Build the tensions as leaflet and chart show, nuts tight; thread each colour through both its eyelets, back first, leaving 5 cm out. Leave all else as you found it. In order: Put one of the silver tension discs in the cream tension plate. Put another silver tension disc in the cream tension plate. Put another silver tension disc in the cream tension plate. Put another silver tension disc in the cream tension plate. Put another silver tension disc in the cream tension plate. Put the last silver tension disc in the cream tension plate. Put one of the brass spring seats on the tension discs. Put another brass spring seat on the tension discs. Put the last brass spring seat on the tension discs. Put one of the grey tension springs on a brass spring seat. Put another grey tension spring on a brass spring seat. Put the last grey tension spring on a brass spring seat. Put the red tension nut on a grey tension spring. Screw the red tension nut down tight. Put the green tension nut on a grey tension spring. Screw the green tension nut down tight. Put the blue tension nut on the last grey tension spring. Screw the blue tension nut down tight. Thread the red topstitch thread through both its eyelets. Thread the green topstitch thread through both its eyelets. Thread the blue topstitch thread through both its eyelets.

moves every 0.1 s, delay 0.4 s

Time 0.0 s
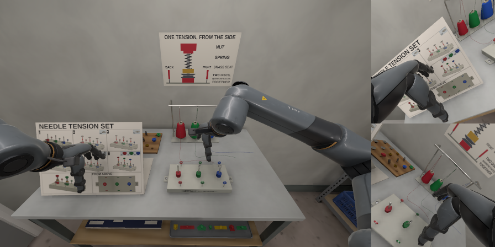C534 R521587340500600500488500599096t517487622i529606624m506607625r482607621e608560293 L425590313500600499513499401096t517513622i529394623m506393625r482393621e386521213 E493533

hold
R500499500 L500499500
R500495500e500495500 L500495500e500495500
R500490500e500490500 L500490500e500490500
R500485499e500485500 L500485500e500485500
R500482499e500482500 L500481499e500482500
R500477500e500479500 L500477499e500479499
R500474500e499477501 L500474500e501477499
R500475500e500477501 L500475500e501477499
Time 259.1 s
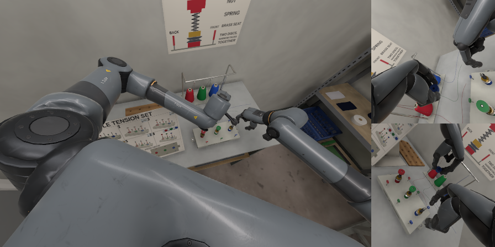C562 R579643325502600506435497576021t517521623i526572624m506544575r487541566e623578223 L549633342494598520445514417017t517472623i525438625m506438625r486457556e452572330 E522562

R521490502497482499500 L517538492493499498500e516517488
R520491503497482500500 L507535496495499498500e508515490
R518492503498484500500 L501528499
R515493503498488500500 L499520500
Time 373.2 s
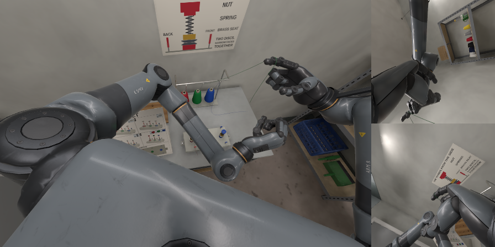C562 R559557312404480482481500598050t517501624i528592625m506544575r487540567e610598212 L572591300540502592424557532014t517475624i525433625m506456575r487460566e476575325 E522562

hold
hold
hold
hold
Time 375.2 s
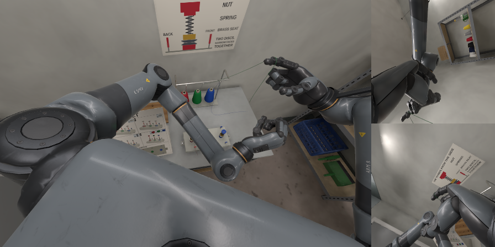C562 R559557312404480482481500598050t517501624i528592625m506544575r487540567e610598212 L572591300540502592424557532014t517475624i525433625m506456575r487460566e476575325 E522562

hold
hold
hold
hold
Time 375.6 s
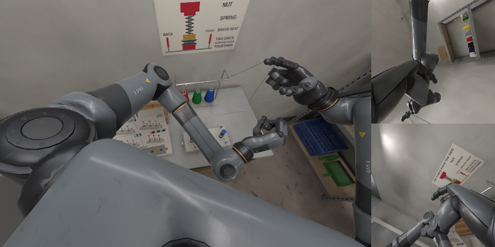C562 R559557312404480482481500598050t517501624i528592625m506544575r487540567e610598212 L572591300540502592424557532014t517475624i525433625m506456575r487460566e476575325 E522562

hold
hold
hold
hold
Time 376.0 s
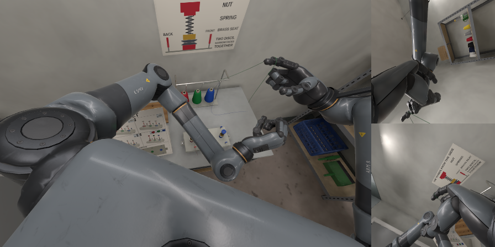C562 R559557312404480482481500598050t517501624i528592625m506544575r487540567e610598212 L572591300540502592424557532014t517475624i525433625m506456575r487460566e476575325 E522562

hold
hold
hold
hold
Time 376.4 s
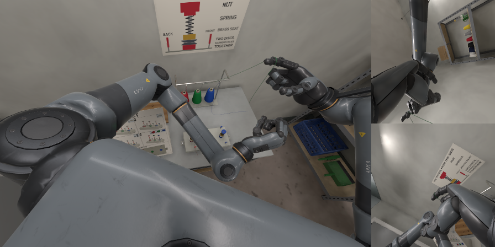C562 R559557312404480482481500598050t517501624i528592625m506544575r487540567e610598212 L572591300540502592424557532014t517475624i525433625m506456575r487460566e476575325 E522562

hold
hold
hold
hold
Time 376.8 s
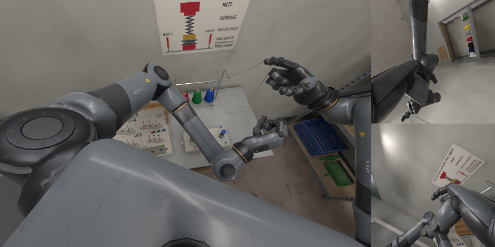C562 R559557312404480482481500598050t517501624i528592625m506544575r487540567e610598212 L572591300540502592424557532014t517475624i525433625m506456575r487460566e476575325 E522562

hold
hold
hold
hold
hold
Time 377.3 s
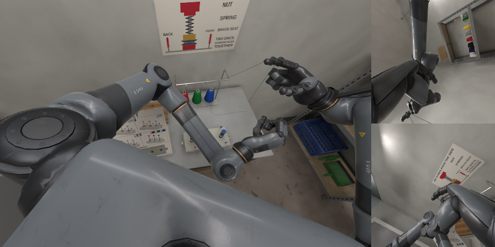C562 R559557312404480482481500598050t517501624i528592625m506544575r487540567e610598212 L572591300540502592424557532014t517475624i525433625m506456575r487460566e476575325 E522562

hold
hold
hold
hold
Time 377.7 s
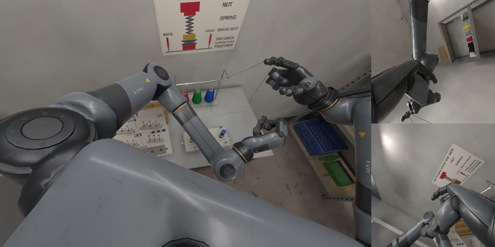C562 R559557312404480482481500598050t517501624i528592625m506544575r487540567e610598212 L572591300540502592424557532014t517475624i525433625m506456575r487460566e476575325 E522562

hold
hold
hold
hold
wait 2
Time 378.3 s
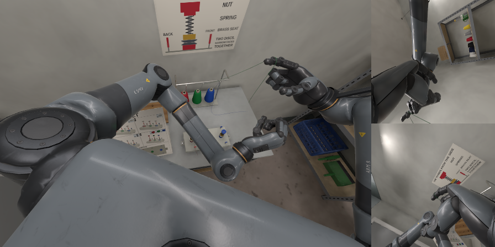C562 R559557312404480482481500598050t517501624i528592625m506544575r487540567e610598212 L572591300540502592424557532014t517475624i525433625m506456575r487460566e476575325 E522562

hold
L498499501500501499500
L490497505499504497500
L481495510497508496500
L473494514497511494500e466478516
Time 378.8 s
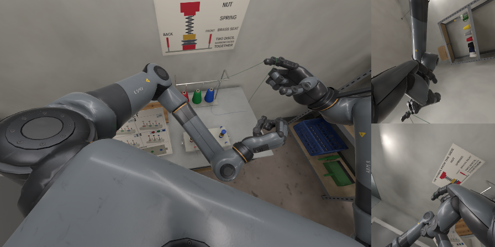C562 R559557312404480482481500598050t517501624i528592625m506544575r487540567e610598212 L572591300540502592424557532014t517475624i525433625m506456575r487460566e476575325 E522562

L468493516497512492500e462473515
L468493517496512492500e460472512
L470493516496512493500e460471509
L476494513497511494500e469476504
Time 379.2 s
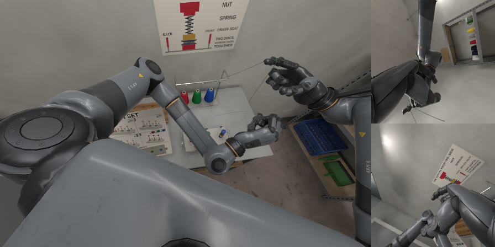C562 R559557312404480482481500598050t517501624i528592625m506544575r487540567e609598212 L565590304549502587431562537014t517475624i525433625m506456575r487460566e466569330 E522562

L482496510498508495500
L490498505
L497499502
L500499500500500500500
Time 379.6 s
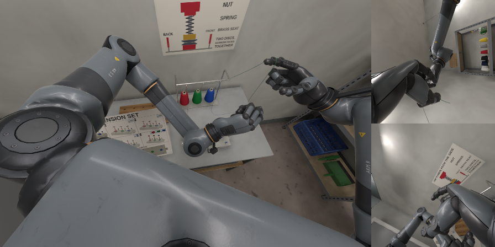C562 R559557312404480482481500598050t517501624i528592625m506544575r487540567e610598212 L553587310564501577446571544014t517475624i525433625m506456575r487460566e451557334 E522562

L501500500
hold
hold
hold
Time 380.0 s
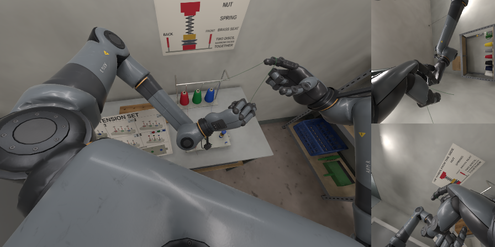C562 R559557312404480482481500598050t517501624i528592625m506544575r487540567e610598212 L551586311567500575449573545014t517475624i525433625m506456575r487460566e447555334 E522562

hold
hold
L504499505504500505500
L509499511508500509500
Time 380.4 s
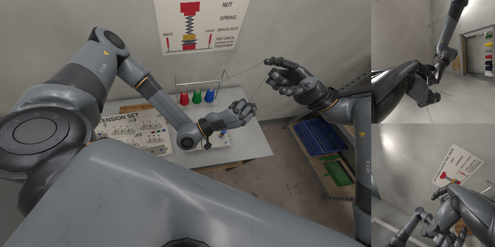C562 R559557312404480482481500598050t517501624i528592625m506544575r487540567e610598212 L551586311567500575449573545014t517475624i525433625m506456575r487460566e447555334 E522562

L511499514510500510500
L512499514508500509500t500497500i500503500
L512499515505500506500t500495500i499506500e505486501
L512499513t500495500
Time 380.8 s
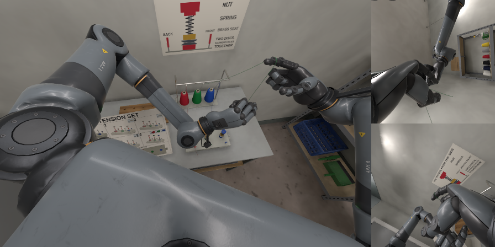C562 R559557312404480482481500598050t517501624i528592625m506544575r487540567e610598212 L553586314566500575444567549014t517475624i525433625m506456575r487460566e447552334 E522562

L507500508t500495500i500504500
Lt500498499i500504499
Lt500496499i499505498m500500498r500500498
L499499499t500497500i500503500m500500501r500500501
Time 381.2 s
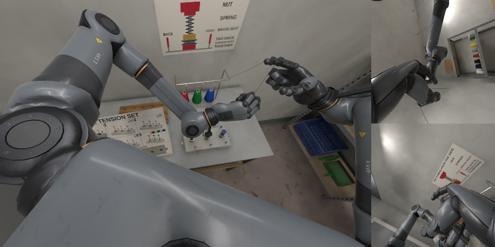C562 R559556312404480482481500598050t517501624i528592625m506544575r487540567e610598212 L558585320567500575439557555007t517471624i525438625m506456575r487460566e449546335 E522562

Li500503501m500500501r500500501
Lt500498501i500502501m500500501
Lt500496500i500505500
Lt500496500i499506500
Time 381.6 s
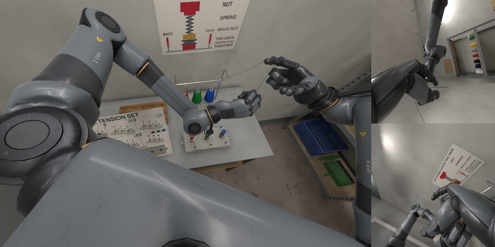C562 R559556312404480482481500598050t517501624i528592625m506544575r487540567e610598212 L558585321567500575439557555001t517467623i524443624m506456574r487460565e449546335 E522562

L500500500t500495500
Lt500496500
Lt500496500i500505498
Lt500495500
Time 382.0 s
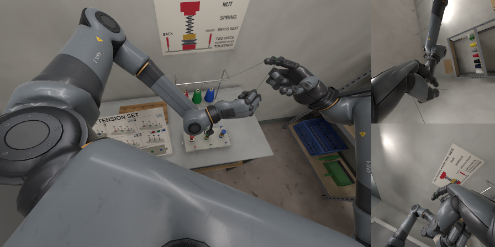C562 R559556312404480482481500598050t517501624i528592625m506544575r487540567e610598212 L558585321567500575439557555000t517463623i524446625m506456575r487460567e449546335 E522562

Lt500495500i500504499
Lt500494499
Lr500500499
Lt501494498i500505498m500500497r500500497
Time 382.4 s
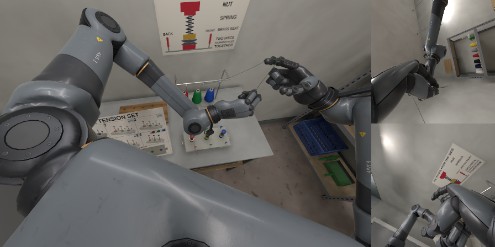C562 R559556312404480482481500598050t517501624i528592625m506544575r487540567e610598212 L558585321567500575439557555000t517460624i524450624m506456575r487460567e449546335 E522562

Lt501494498
Lm500500497r500500497
Lm500500497r500500497
Lm500500497
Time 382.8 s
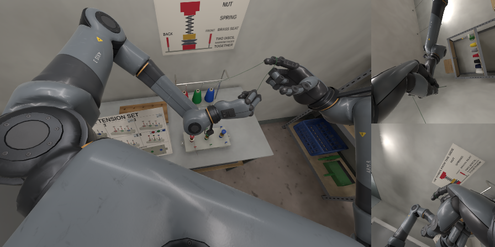C562 R559556312404480482481500598050t517501624i528592625m506544575r487540567e610598212 L558585321567500575439557555000t516458624i524450625m506456574r487460566e449546335 E522562

Lr500499498
hold
L498497501
L495491502
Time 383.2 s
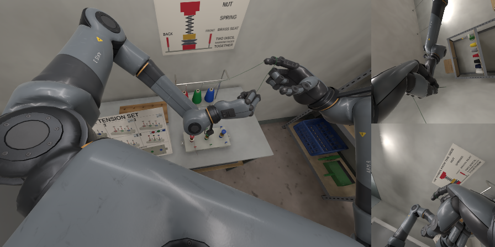C562 R559556312404480482481500598050t517501624i528592625m506544575r487540567e610598212 L558585321567500575439557555000t515457624i524449625m506456570r487460562e449546335 E522562

L494489503
hold
hold
hold
hold
